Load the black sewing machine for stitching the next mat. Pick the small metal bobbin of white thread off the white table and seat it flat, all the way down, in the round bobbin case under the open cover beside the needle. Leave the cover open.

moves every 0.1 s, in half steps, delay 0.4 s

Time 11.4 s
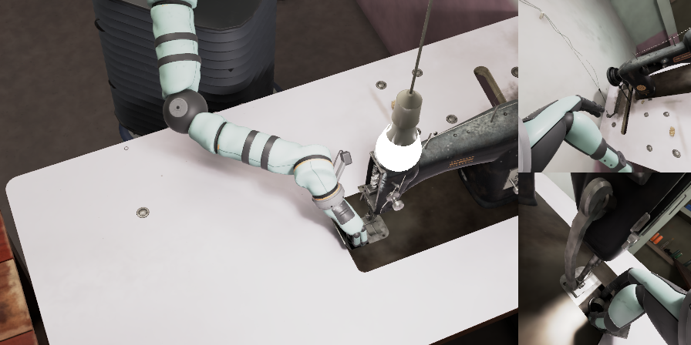C556 R544888471514599509555500416018t513518604i513562605m506537562e458845521 L571797576500600500408500540081t513510603i518411604m503411605e555770659

R497464503t500498500i500499500m500500501
R493450502
R485438500i499507501m500500502
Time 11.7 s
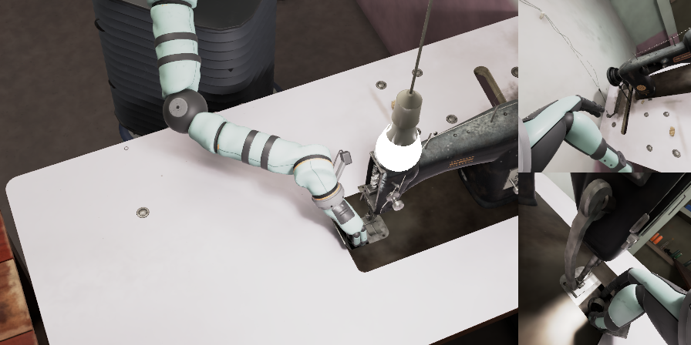C556 R544888471514599509555500416018t513519604i513561605m506537562e458845521 L571797576500600500408500540081t513510603i518411604m503411605e555770659

R477428499
R466430502
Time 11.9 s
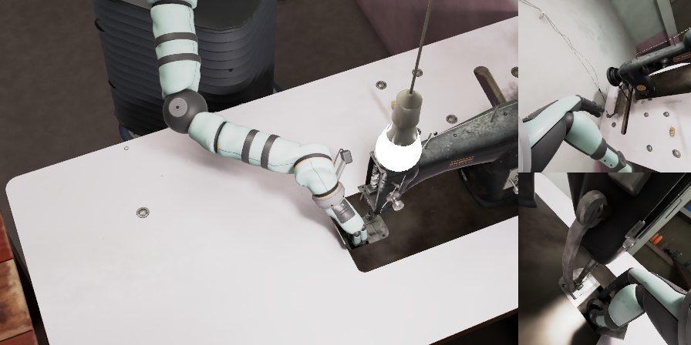C556 R544886471514599509555500416010t513524604i513557605m506537561e458844520 L571797576500600500408500540081t513510603i518411604m503411605e555770659

R458434502
R454444500
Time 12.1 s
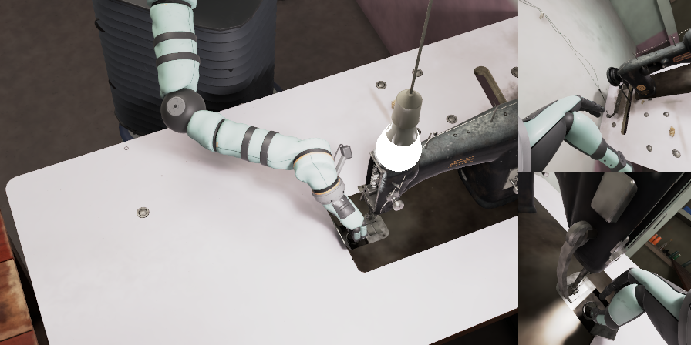C556 R543880471514599509555500416014t513521604i513558605m506537562e456841519 L571797576500600500408500540081t513510603i518411604m503411605e556770659

R453456502
R455466503
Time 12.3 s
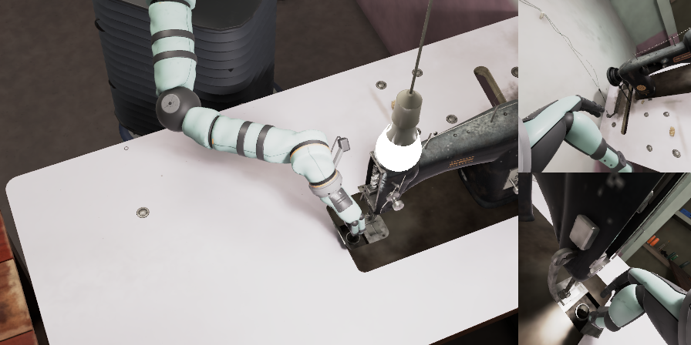C556 R542874470514599509555500416017t513519604i513560605m506537562e455839518 L571797576500600500408500540081t513510603i518411604m503411605e556770659

R460472502
R468480503e479494502
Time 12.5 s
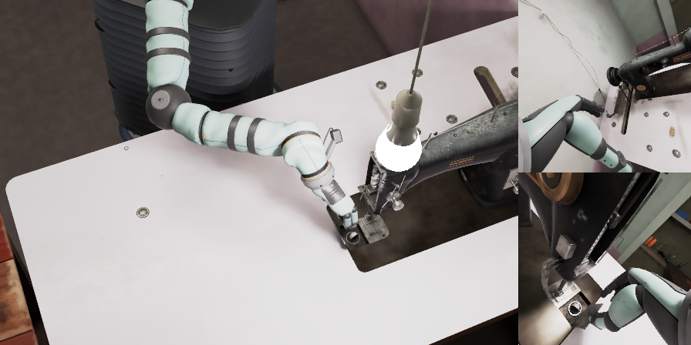C556 R536865470514599509555500416018t513518604i513561605m506537562e447833516 L571797576500600500408500540081t513510603i518411604m503411605e556770659

R476486503
R487490502
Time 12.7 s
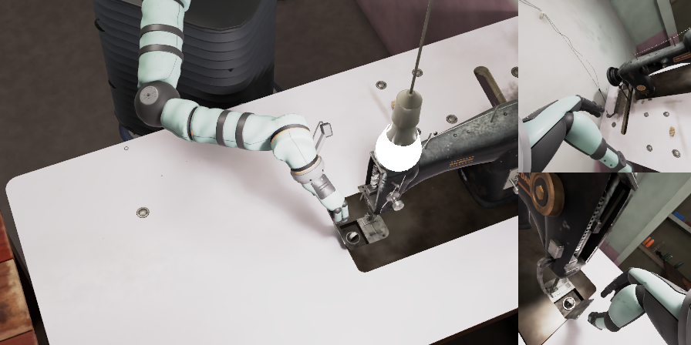C556 R532862470515599509555500416018t513518604i513561605m506537562e445832516 L571797576500600500408500540081t513510603i518411604m503411605e556770659

R495494503
hold
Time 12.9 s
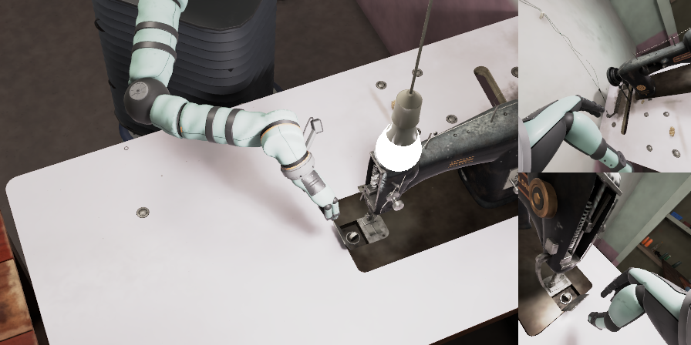C556 R527860470514599509555500416018t513518604i513561605m506537562e440829516 L571797576500600500408500540081t513510603i518411604m503411605e556770659

hold
hold
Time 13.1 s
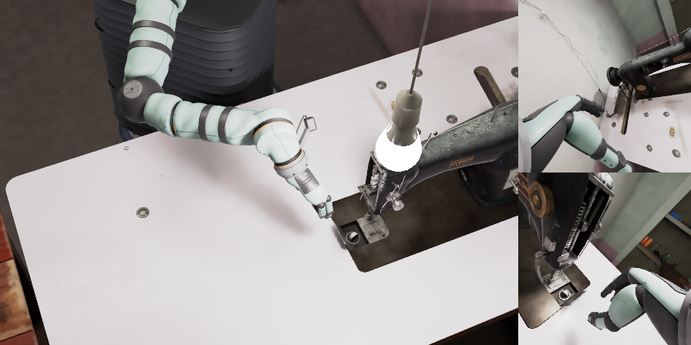C556 R524858470514599509555500416018t513518604i513561605m506537562e438829516 L571797576500600500408500540081t513510603i518411604m503411605e556770659

Rt513506500i500507500m499499504
Rt533521494i501527498m498508525
Rt543538482i504548486m496543543
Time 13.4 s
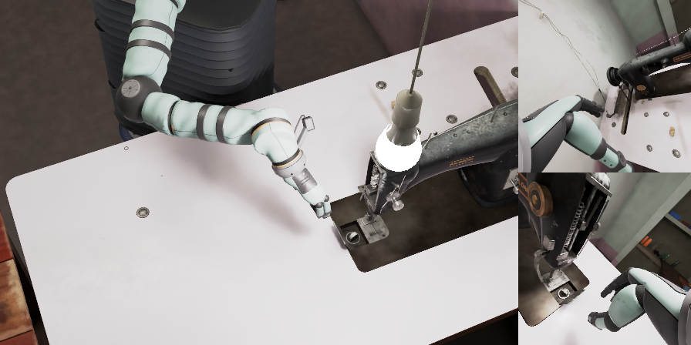C556 R524858470514599509555500416018t513518604i513561605m506537562e438829516 L571797576500600500408500540081t513510603i518411604m503411605e556770659

Rt532550468i509549479m498581527
Rt504553462i507533479m500582501
Rt494535472i506515487
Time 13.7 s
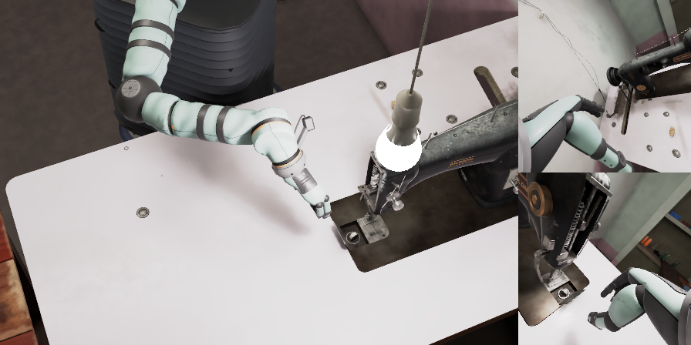C556 R524858470514599509555500416017t519520605i513564605m505536565e438829516 L571797576500600500408500540081t513510603i518411604m503411605e556770659

Rt492518485i503503497m502519487
Rt493503500i499491508m500502498
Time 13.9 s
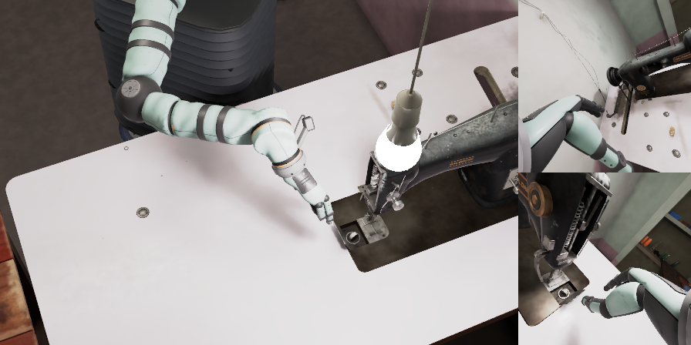C556 R524858470514599509555500416021t551542596i514596600m502555599e438829516 L571797576500600500408500540081t513510603i518411604m503411605e556770659

Rt495491508i493466522m499465515
Rt489478511i492440522m500426503
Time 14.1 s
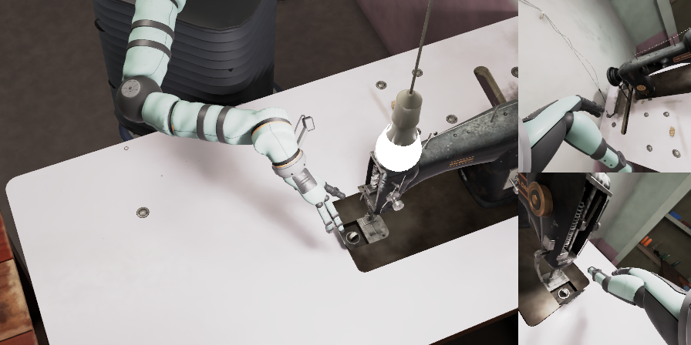C556 R524858470514599509555500416030t560568577i519614588m502606603e438829516 L571797576500600500408500540081t513510603i518411604m503411605e556770659

Rt481467507i495434512m502420474
Rt473461497i499456502m502447458
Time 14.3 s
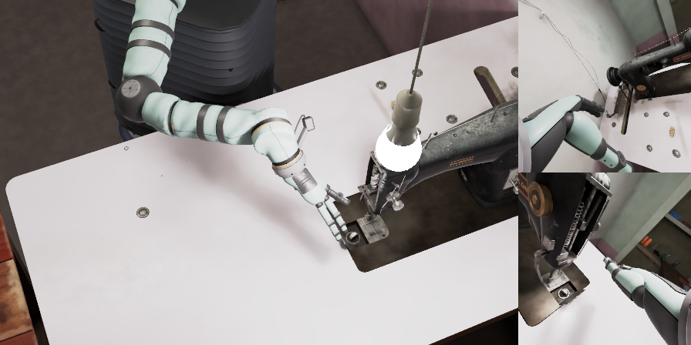C556 R524858470514599509555500416025t553584563i521618584m504624591e438829516 L571797576500600500408500540081t513510603i518411604m503411605e556770659

Ri501479498
Rt487483496
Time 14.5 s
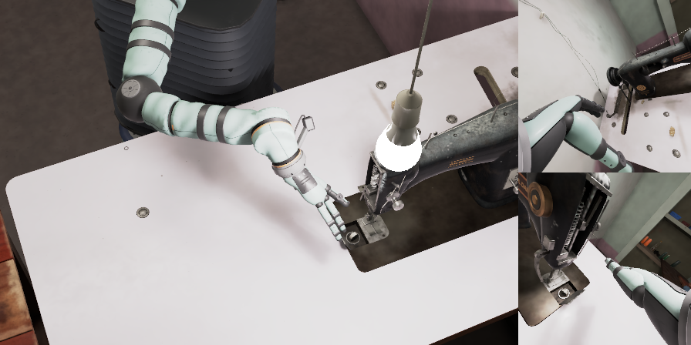C556 R524858470514599509555500416010t548580569i517600599m503606601e438829516 L571797576500600500408500540081t513510603i518411604m503411605e556770659

Rt495494498i500497499
Rt498497499i500497499
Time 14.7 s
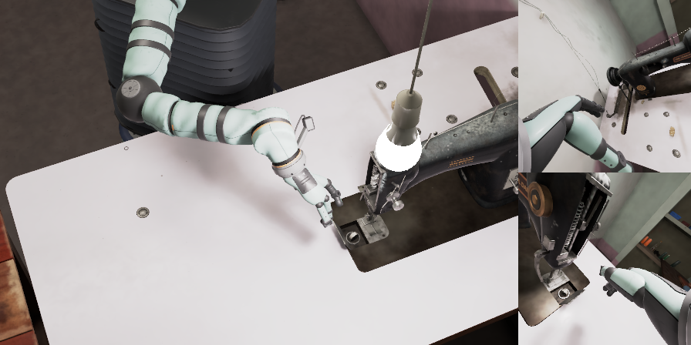C556 R524858470514599509555500416000t540567574i513565608m503556596e438829516 L571797576500600500408500540081t513510603i518411604m503411605e556770659

R507502504i500497499
R517508507501500498500t499499499
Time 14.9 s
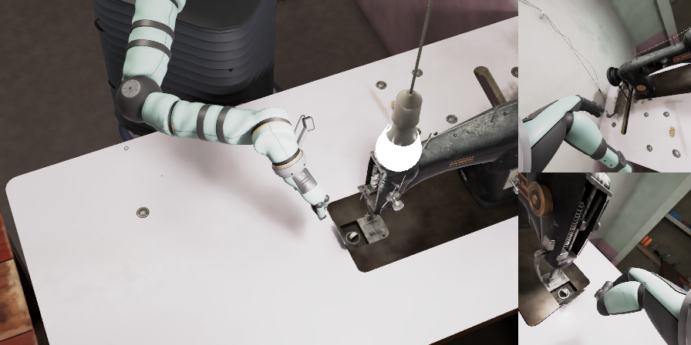C556 R524858470514599509555500416000t523542569i514546606m505537565e438829516 L571797576500600500408500540081t513510603i518411604m503411605e556770659

R528516511
R538526512501500498500t499500500
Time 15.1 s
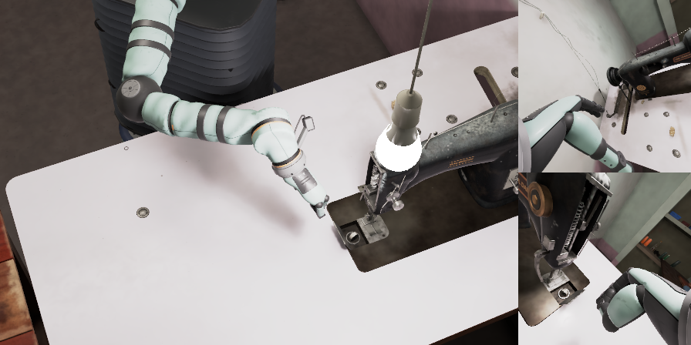C556 R524858470514599509555500416000t520539569i514543605m505537563e438829516 L571797576500600500408500540081t513510603i518411604m503411605e556770659

R542534513t499500500
R541540515501500498500
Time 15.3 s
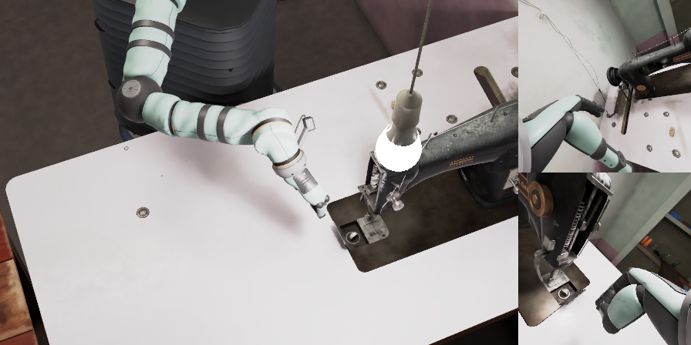C556 R526859471514598510555500416000t519537568i514540605m505537563e439830516 L571797576500600500408500540081t513510603i518411604m503411605e556770659

R536544513501500496500
R530548511
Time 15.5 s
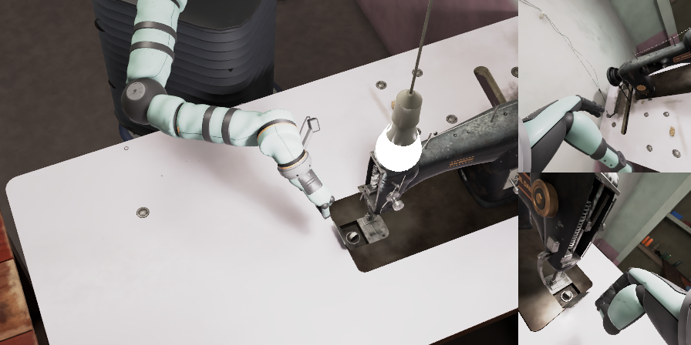C556 R528861471515598510555500416000t519537568i515540604m505537563e441831516 L571797576500600500408500540081t513510603i518411604m503411605e556770659

R522550509501500498500
R513548506
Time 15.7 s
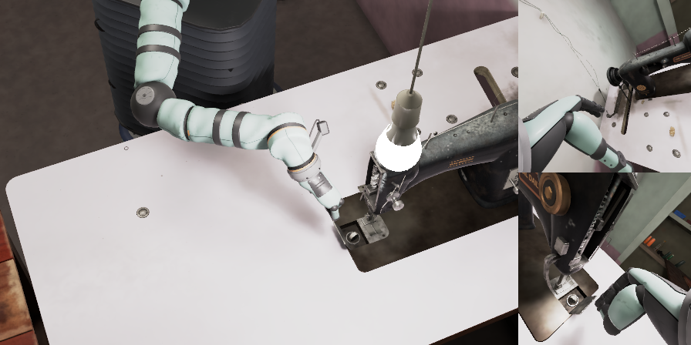C556 R534866473515598511555500416000t518537568i515539604m505537563e447836517 L571797576500600500408500540081t513510603i518411604m503411605e556770659

R507540504
R503532505
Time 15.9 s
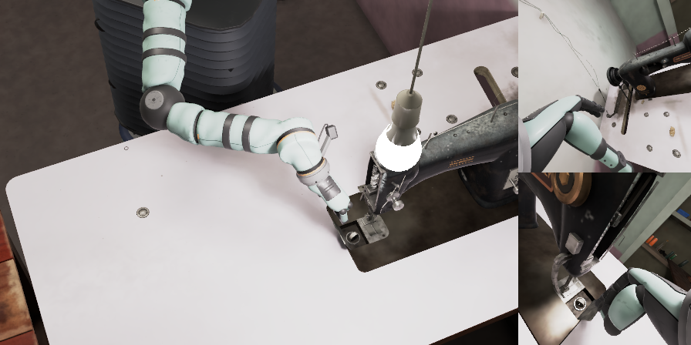C556 R538872474517598511555500416000t518537568i515539604m505537563e450839518 L571797576500600500408500540081t513510603i518411604m503411605e556770659

R499524504
R497514501
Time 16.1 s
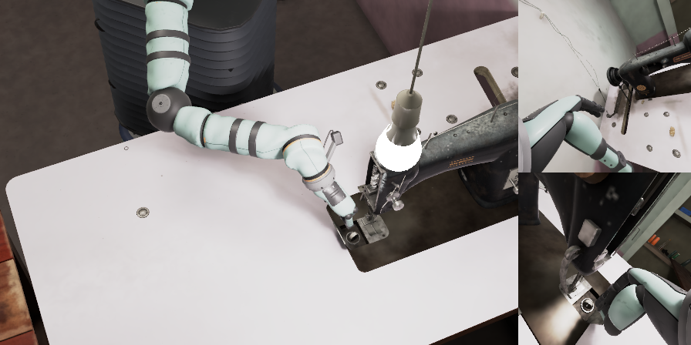C556 R540877474517598511555500416000t518537568i515539604m505537563e451841519 L571797576500600500408500540081t513510603i518411604m503411605e556770659

R500504500
R503498497
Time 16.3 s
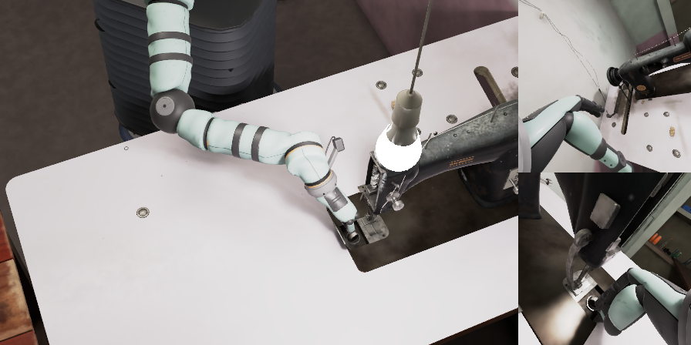C556 R541882475517598512555500416000t518537568i515539604m505537563e452843520 L571797576500600500408500540081t513510603i518411604m503411605e556770659

R504494495
R506494495
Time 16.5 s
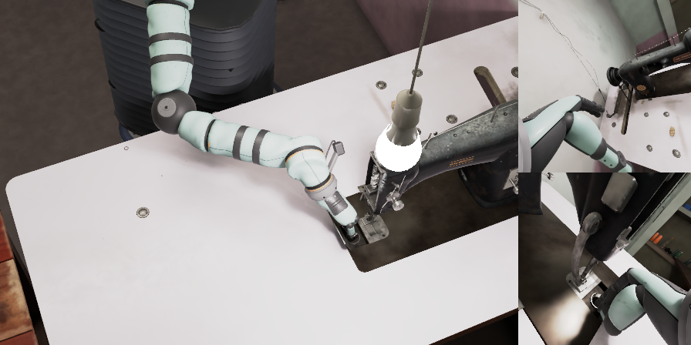C556 R542885475517598512555500416000t518537568i515539604m505537563e453845520 L571797576500600500408500540081t513510603i518411604m503411605e556770659

R505494497
R503494497
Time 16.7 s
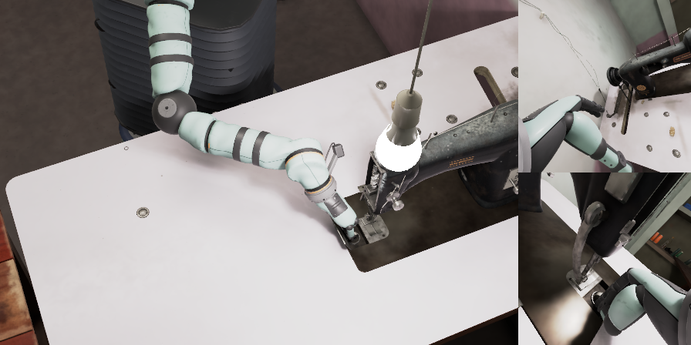C556 R542886474517598511555500416000t518537568i515539604m505537563e454845521 L571797576500600500408500540081t513510603i518411604m503411605e556770659

R502494494
R503494497
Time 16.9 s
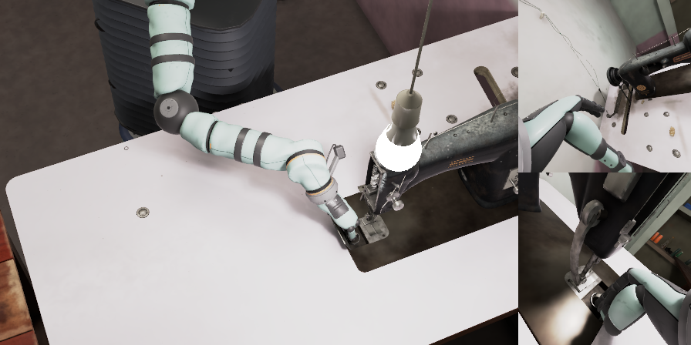C556 R542886474517598512555500416000t518537568i515539604m505537563e454845521 L571797576500600500408500540081t513510603i518411604m503411605e556770659

R503486499
R500478500
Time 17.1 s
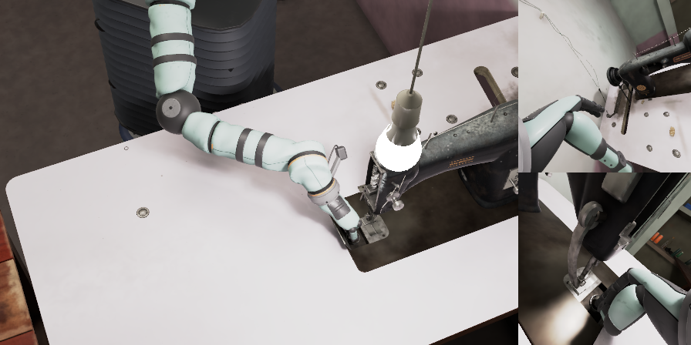C556 R543886473517598512555500416000t518537568i515539604m505537563e456845521 L571797576500600500408500540081t513510603i518411604m503411605e556770659

R501474496
R504476493
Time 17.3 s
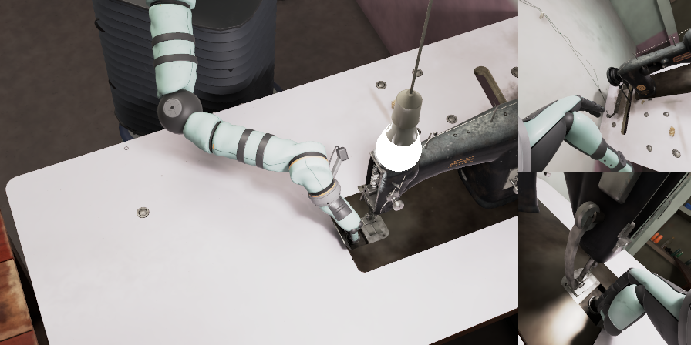C556 R543886472517598512555500416000t518537568i515539604m505537563e456845521 L571797576500600500408500540081t513510603i518411604m503411605e555770659

R507480492
R509486492
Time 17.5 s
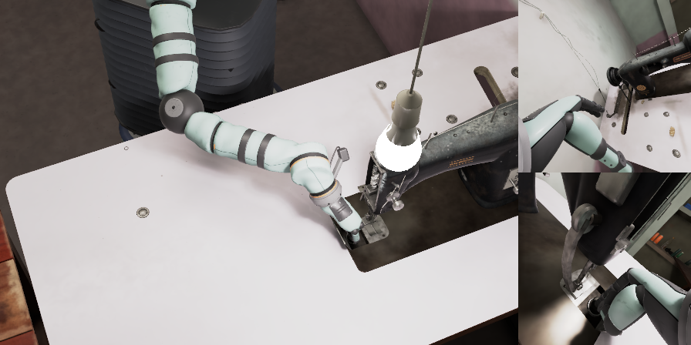C556 R544885472517598511555500416000t518537568i515539604m505537563e457844520 L571797576500600500408500540081t513510603i518411604m503411605e556770659

R506490495
hold
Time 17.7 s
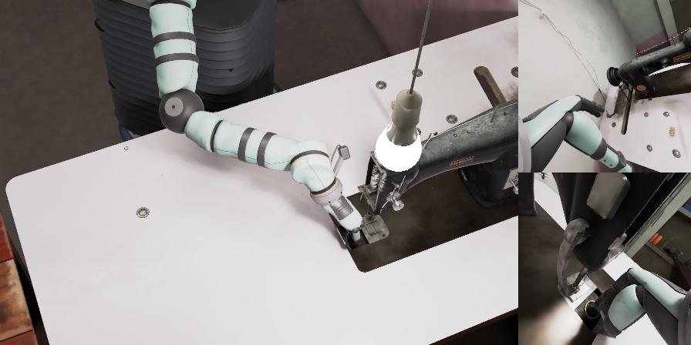C556 R544882471517598511555500416000t518537568i515539604m505537563e458843520 L571797576500600500408500540081t513510603i518411604m503411605e556770659

R499494502
hold
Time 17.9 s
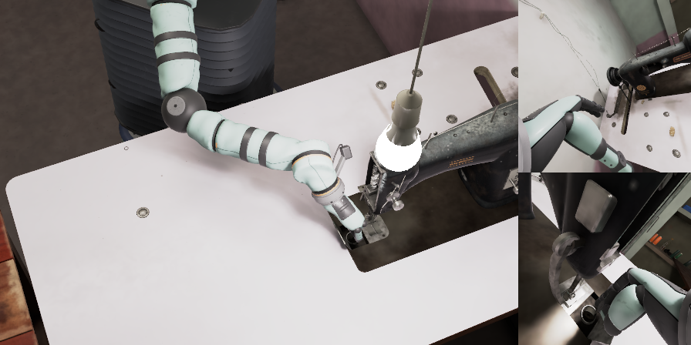C556 R545881469517598512555500416000t518537568i515539604m505537563e459842520 L571797576500600500408500540081t513510603i518411604m503411605e556770659

R499496502
hold
